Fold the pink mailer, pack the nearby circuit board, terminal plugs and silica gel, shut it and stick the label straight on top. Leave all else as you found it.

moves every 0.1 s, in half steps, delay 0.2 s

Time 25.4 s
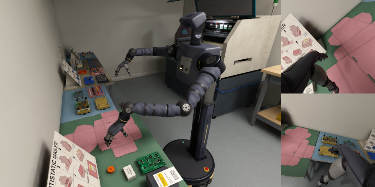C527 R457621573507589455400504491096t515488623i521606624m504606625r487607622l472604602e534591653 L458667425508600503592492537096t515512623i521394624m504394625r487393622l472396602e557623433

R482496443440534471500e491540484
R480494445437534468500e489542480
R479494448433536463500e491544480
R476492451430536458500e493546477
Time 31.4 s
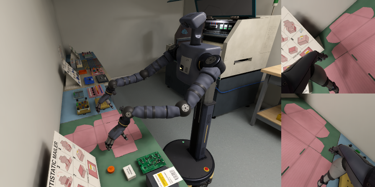C527 R422674517508600503408508462096t515488623i521606624m504606625r487607622l472604602e504621573 L458676425509600503592491538096t515512623i521394624m504394625r487393622l472396602e557625436

hold
hold
hold
R501502502 L500502500
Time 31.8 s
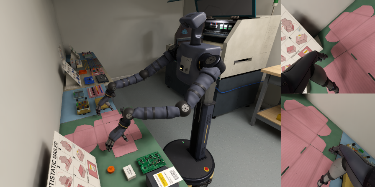C527 R421677516508600503408509462096t515488623i521606624m504606625r487607622l472604602e504621572 L459677425508600503592491538096t515512623i521394624m504394625r487393622l472396602e557625436

R503506501 L501506502
R503510501 L503510503
R501510502 L503512501
R501512502 L503510501
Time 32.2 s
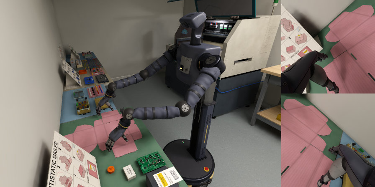C527 R422678517508600503408509462096t515488623i521606624m504606625r487607622l472604602e505622572 L459679425509600503592491538096t515512623i521394624m504394625r487393622l472396602e557626436

R502512499 L501510502
R503512501 L501510502
R503510501 L501510502
R501510502 L503510501
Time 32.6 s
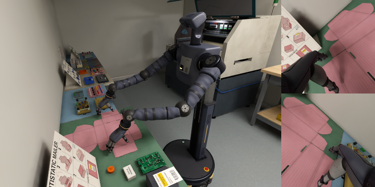C527 R422681517508600503408509462096t515488623i521606624m504606625r487607622l472604602e505622571 L459681426509600503592491538096t515512623i521394624m504394625r487393622l472396602e558626437

R500510500 L503512501
R502512499 L500512500
R502512499 L500510500
R500512500 L500510500
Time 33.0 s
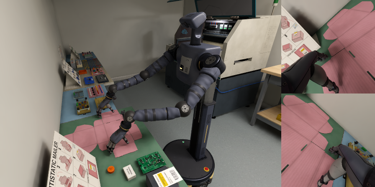C527 R422683517508600503408509462096t515488623i521606624m504606625r487607622l472604602e505623571 L459684426509600503592491538096t515512623i521394624m504394625r487393622l472396602e558627438

R500510500 L501512502
R500500500 L500500500
hold
hold
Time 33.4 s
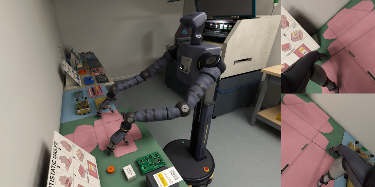C527 R422684517508600503408508462096t515488623i521606624m504606625r487607622l472604602e506623570 L459684426508600503592492538096t515512623i521394624m504393625r487393622l472396602e558627438

hold
hold
hold
R504502501 L505502503
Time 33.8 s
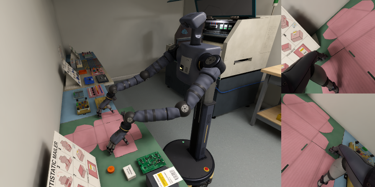C527 R422684517508600503408509462096t515488623i521606624m504606625r487607622l472604602e506623570 L459684426508600503592491538096t515512623i521394624m504393625r487393622l472396602e558627438

R511502503 L510502505502500499500
R521504508 L521504508
R531504513 L531506513
R545504517 L547506516
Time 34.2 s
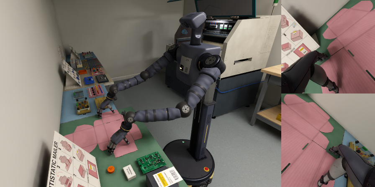C527 R424684518508600503408508462096t515488623i521606624m504608625r487607622l472604602e507625573 L461684427508600504592491538096t515512623i521394624m504392625r487393622l472396602e560629437

R557504520499500498500m500498501 L559504519m500503501
R564504523m500497501 L564504522
R565504525 L566504523m500504501
R564504523 L566504521
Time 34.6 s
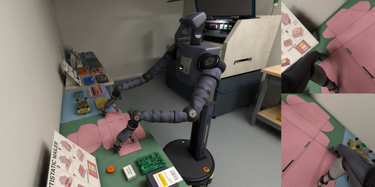C527 R436684522507600503408508462096t515488623i521606624m504608625r487607622l472604602e513633585 L472684431507600503592492538096t515512623i521394624m504392625r487393622l472396602e572636433

R564504522m500496501 L564504522
R564504523 L564504522
R564504523 L566506521m500504501
R562504524 L564506522
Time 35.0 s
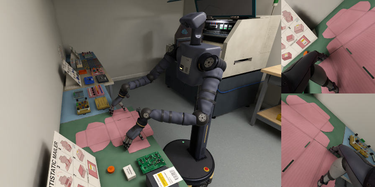C527 R449684526507600502408507462096t515488623i521606624m504607625r487607622l472604602e521639595 L486684436507600503592492538096t515512623i521394624m504393625r487393622l472396602e585640430

R560504523m500496501e528508541 L561504520e550504486
R548504518 L550504518
R536504514 L536506514
R524506509m500496500 L524506509
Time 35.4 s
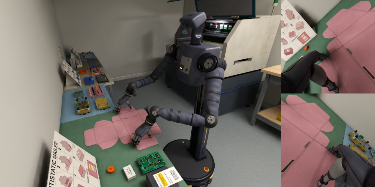C527 R462684531507600502408507462096t515488623i521606624m504607626r487607622l472604602e528641604 L499684440507600503592492538096t515512623i521394624m504394625r487393622l472396602e596642428

R514506506 L517506507
R508504504
hold
R501504502m501497501
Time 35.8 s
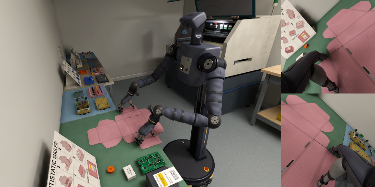C527 R465685532507600502408508462096t515488623i521606624m504606625r487607622l472604602e530642607 L502684441507600503592492538096t515512623i521394624m504393625r487393622l472396602e599642428

hold
L502504499
R500498500 L502498499
R497490499m500498501 L500490500
R491476499500498500500 L495478504
R487466498498496501500m500502500 L494468513500500500500m500499500
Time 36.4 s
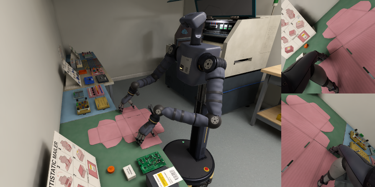C527 R465684532508600503408509462096t515488623i521606624m505604626r487607622l472604602e530642607 L502684441508600503592491538096t515512623i521394624m504395626r487393622l472396602e599642427

R479468500498488501500 L495472537499500503500m500497499
R473474500497478503500m500502499 L501484563499500503500
R465482503495472504500 L504494585499502503500
R462490506495468504500 L505500599499502504500
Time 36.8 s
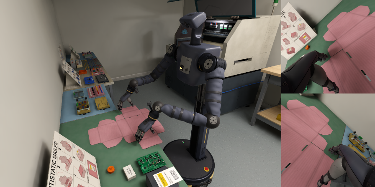C527 R462678532507600502411507456096t515488623i521606624m504605626r487607622l472604602e526639607 L501678447507600503592492538096t515512623i521394624m504395626r487393622l472396602e596643430

R461490504495464504500 L506502605499500504500
R461490504493464504500 L506502603497500505500
R459490505493466504500 L506504603497500505500e480520555
R461492504493466504500 L506504605499500504500
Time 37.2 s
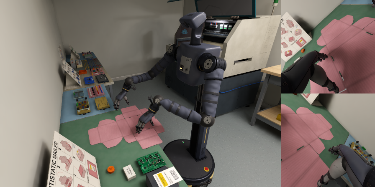C527 R453675533504600500425503434096t515488623i521606624m504606625r487607622l472604602e520633610 L502678468504600502593495538096t515512623i521394624m504394625r487393622l472396602e593649442

R461492504495464504500 L506504603499500504500
R459490505495464504500 L507504599499500503500
R459490505494466506500 L504502585499500503500
R461490504494466506500 L504502566499500503500
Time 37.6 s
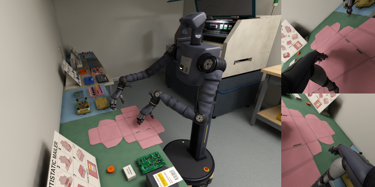C527 R445673533502600496445498417096t515488623i521606624m504606625r487607622l472604602e514628607 L504679491500600501593499538096t515512623i521394624m504394625r487393622l472396602e589653455

R461490504495464504500 L503502541499500503500
R461490502495464504500 L502502518
R463492501494468506500
R465492503496470506500
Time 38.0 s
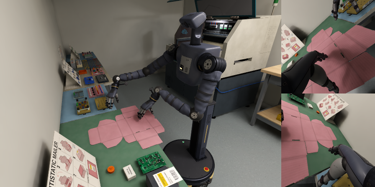C527 R436671534500600492468492405096t515488623i521606624m504606625r487607622l472604602e507623600 L504679504499600499593501538096t515512623i521394624m504394625r487393622l472396602e587654462

R476494504497478503500
R485496500499486503500
R494500502499492503500
R498498501
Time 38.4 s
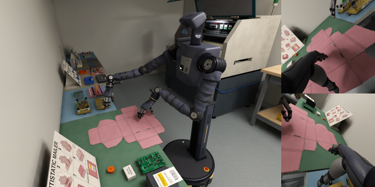C527 R429670535500599488488488402096t515488623i521606624m504606625r487607622l472604602e502617591 L504680504499600499593501538096t515512623i521394624m504394625r487393622l472396602e587654462

hold
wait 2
Rr500499500
Ri501500500r500480501l501492504
Ri502500500m501500500r501448487l503463506
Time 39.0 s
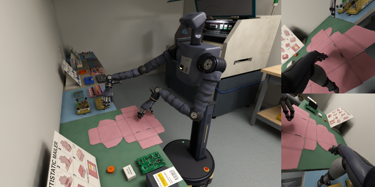C527 R429669535499599487490487401096t515488623i521606624m504606625r487607622l472604602e502617591 L504680504499600500593501538096t515512623i521394624m504394625r487393622l472396602e587654462

Ri502500500m502500500r502437457l507439486
Ri502500500r502458447l506447460
R500500500r502486461l505473456
Rr501499487l501496474
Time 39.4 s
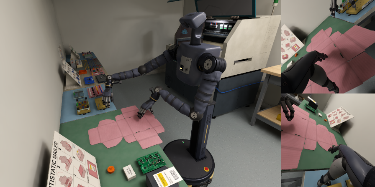C527 R429670535499599488490488401096t515488623i523606624m506606625r489544594l476551600e502617591 L504680504499600500593501538096t515512623i521394624m504394625r487393622l472396602e587654462

Rr500500498l500500491
Rt501506501i498509496r500501497l500501496
Rt503518502i499512495r500501497l500500497
Rt504530502i500511494
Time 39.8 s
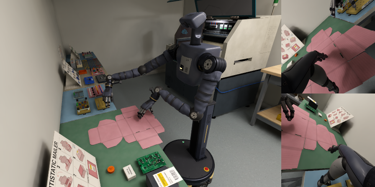C527 R429670535499599488490487401096t515488623i524606624m506606625r490540569l479538563e502617591 L504680504499600500593501538096t515512623i521394624m504394625r487393622l472396602e587654462

Rt504538500i501510494
hold
Rt502516499
Ri501507495
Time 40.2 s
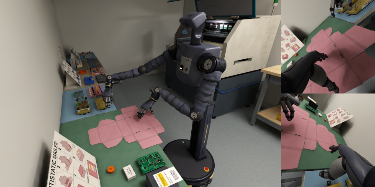C527 R429670535499599488490487401074t519523626i523617619m506606625r490540567l479539561e502617591 L504680504499600500593501538096t515512623i521394624m504394625r487393622l472396602e587654462

Ri501507495
Ri501507495
Ri501507495
Ri501507495
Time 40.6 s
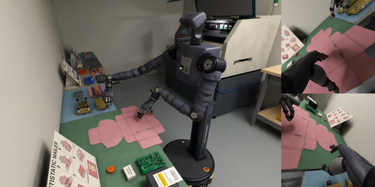C527 R429670535499599488490487401067t521533625i524622616m506606625r490540567l479539561e502617591 L504680504499600500593501538096t515512623i521394624m504394625r487393622l472396602e587654462

Ri500507495
Ri500507495
R500500500i500507494
R497508499i501504496 L500510500
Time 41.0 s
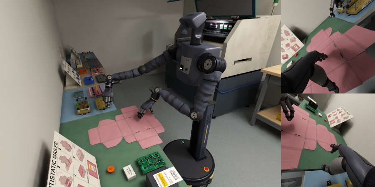C527 R429670535499599488490487401070t521533625i524628612m506606625r490540567l479539561e502617591 L504680504499600500593501538096t515512623i521394624m504394625r487393622l472396602e587654462

R492518496 L502522499e504500492
R487528494i500504497 L502528499499500503500
R485534492 L501530497498500507500
R487532492 L504526499495500516500
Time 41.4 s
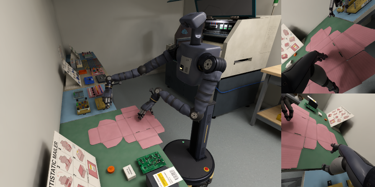C527 R427673534499599487490487401070t521533625i525630611m506606625r490540567l479539561e500615586 L504683504498600499593502538096t515512623i521394624m504394625r487393622l472396602e588654462

R490526495i500501499 L504520501491500524500
R497516497 L504520501488500529500
R499508498 L504522501485500532500
R499506498 L504522501486500534500
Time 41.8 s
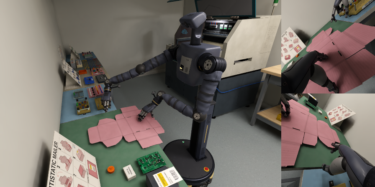C527 R425679533499599487490487401071t521533625i524632609m506606625r490540567l479539561e497609576 L504687504481598493591520537096t515513623i521394624m504394625r487393622l472396602e594655460

R499504492497500499500e498490486 L502522499488500533500m500500501e522502491
R506510473490500501500e502504487 L502520499489500531500t500498501e515502493
R514514451482500502500e515530500 L499520498490500526500
R522520438477500501500e523540499 L497514499494500514500
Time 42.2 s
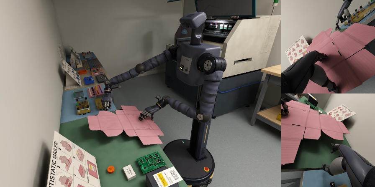C527 R426680530499599484490484402071t521533625i524631610m506606625r490540567l479539561e497608573 L505690504457589483582546534096t515513623i521394624m504393625r487393622l472396602e599656459

R523520436475500502500e518530486 L497508499498500501500
R517514448480500502500e510514480 L495500497506500486500
R509510470488500502500e505504484 L494494496510500474500
R502504487e501498491 L494492496512500467500
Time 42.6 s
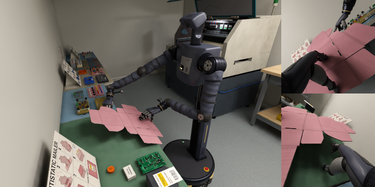C527 R431683517497595468491468406071t521533625i524631610m506606625r490540567l479539561e500614571 L505691504454587482581549533096t515512623i521394624m503393625r487393622l472396602e600656459

Ri501506494 L492494496514500464500
Ri502506494 L492494496515500462500m501502501
Ri502506494 L492496494517500461500
Ri502506494 L494500496517500461500t500501500
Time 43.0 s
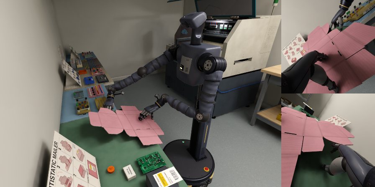C527 R432684515497594466490466407072t521533625i525633608m506606625r490540567l479539561e501614569 L505688504476596490589526537096t515511623i521394624m503393625r487393622l472396602e596656460

R497496499500498500500i501506494e503508510 L497506497515502462500m501502502
R502480499504492499500i500506494e507520527 L501516497514502464500
R509462503506484498500i499506494 L504524501511500469500
R523452505508476499500i498506493 L507528502509500476500m502504503
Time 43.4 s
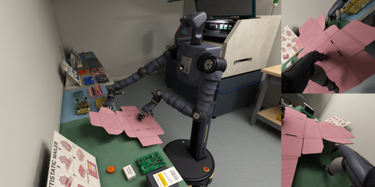C527 R432682515497594467493467406073t521533625i526635607m506606625r490540567l479539561e501616572 L504685504496600499592504538096t515512623i521394624m503392624r487393622l472396602e590655462

R537450505511470501500 Lm502506504
R551458501513466500500 L506530500m502508504
R557470501513466500500i505506494 L506528498m503509504
R560484504515468501500i509506494 Lm503511504
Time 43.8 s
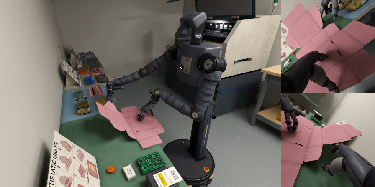C527 R440672517503597475513475404073t521533625i521636605m506606625r490540567l479539561e503620581 L505685504501600501592499539096t515512623i521394624m503388624r487393622l472396602e589655463

R561498508518472503500i511505494 Lm503512504
R563508513518480503500i510501498 Lm502513504
R564516522518490505500i507500499 Lm502513504
R559520525519496507500i506500499 Lm502514504
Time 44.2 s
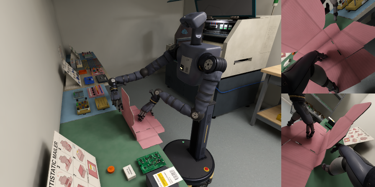C527 R454670519504599488532487406076t521533625i530641601m506606625r490540567l479539561e506624589 L505685504500600501592499539096t515512623i521394624m504389624r487393622l472396602e589655463

R551520521519498507500 Lm502515504
R534516514514498504500i505501498 Lm502516504
R517512507509498501500i505501498 Lm502517504
Ri506501497 Lm501517504
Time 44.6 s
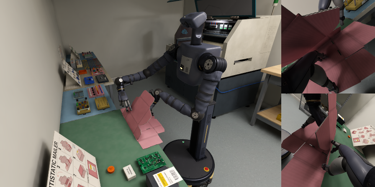C527 R466673524500600500534500406075t521533625i534640601m506606625r490540567l479539561e511628598 L505685504500600501592499539096t515512623i521394624m504389624r487393622l472396602e589655463

R500504500i506501498 Lm501518504
Ri507500497 Lm501518504
Lm501519504
R491498497497498499500
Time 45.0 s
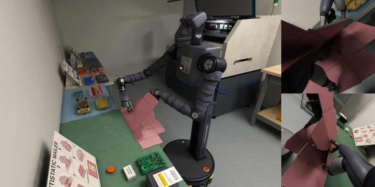C527 R466674525500600502534502406076t521533625i538641599m506606625r490540567l479539561e511629599 L505685504500600501592499539096t515512623i521394624m504390625r487393622l472396602e589655463

R481494493495498497500i504500500 Lm502520504
R467488488489500497500i504500499
R455486483486500496500i505499499 Lm502521504
R450496482488500495500i505499498
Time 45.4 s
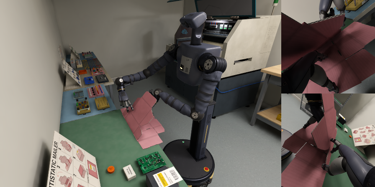C527 R463672523502600497534497406076t521533625i543642597m506606625r490540567l479539561e510628596 L504685504500600501592500539096t515512623i521394624m504391625r487393622l472396602e589655463

R451508486493500498500i506501496 L509528503506502486500m501522503
R458522499503502501500i506501496 L509528503
R463534510510504505500i506501496 Lm501522503
R474534517512504505500i505500497
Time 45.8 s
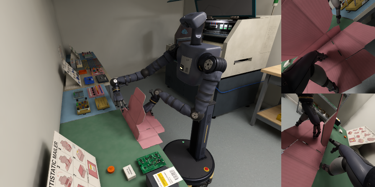C527 R453673520504600493533492406075t521533625i549639598m506606625r490540567l479539561e506624587 L504685504500600501592500538096t515512623i521394624m504392625r487393622l472396602e589655463

R482524516509502503500i505500497 Lm502522503
R489514510508502504500i506500497 Lm502523503
R495506504i506500496
Ri506499497
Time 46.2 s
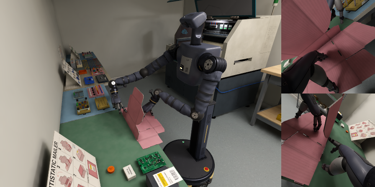C527 R449678524501600500531499405074t521533625i554638596m506606625r490540567l479539561e504622585 L504685504500600501592500538096t515512623i521394624m504392625r487393622l472396602e589655463

Ri506499497 Lm501524503
Ri506499496
Ri506500496
Ri506500496 Lm501525502
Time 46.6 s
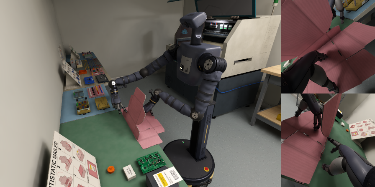C527 R449678524500600500530500405073t521533625i559637595m506606625r490540567l479539561e504622585 L504685504500600501592500538096t515512623i521394624m504392625r487393622l472396602e589655463

hold
hold
Ri502500498
Ri502500498
